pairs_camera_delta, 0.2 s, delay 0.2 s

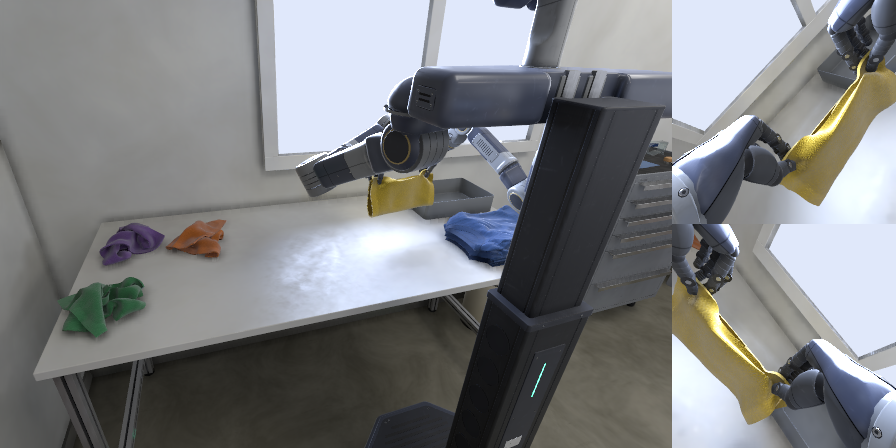R 333 -190 1382, -8 87 49, -69 -40 60, 0, tips 19 37 125, 22 54 127, 4 50 127, -12 47 122, -27 49 109. L 149 -158 1299, -4 87 50, 10 50 -86, 2, tips 18 -36 125, 23 -54 127, 9 -53 126, -13 -47 122, -28 -49 110. Base. Camera 1491, 4 -89 -46

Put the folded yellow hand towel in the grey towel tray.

R: position x=+0 y=+0 z=+1 rotation rx=-0.1 ry=+0.0 rz=-0.1 thumb thumb_x=+3 thumb_y=+43 thumb_z=-25 index index_x=-4 index_y=-28 index_z=-14 middle middle_x=+1 middle_y=-15 middle_z=-9 ring ring_x=+0 ring_y=+0 ring_z=-1 little little_x=-1 little_y=+0 little_z=+0 | L: position x=+0 y=+0 z=+0 rotation rx=-0.1 ry=+0.0 rz=+0.0 grip=-2 thumb thumb_x=+4 thumb_y=-44 thumb_z=-26 index index_x=-4 index_y=+28 index_z=-14 middle middle_x=-4 middle_y=+15 middle_z=-8 ring ring_x=+0 ring_y=-1 ring_z=+0 little little_x=+0 little_y=+0 little_z=+0 | base forward=+59 left=-100 turn_left=-1.6
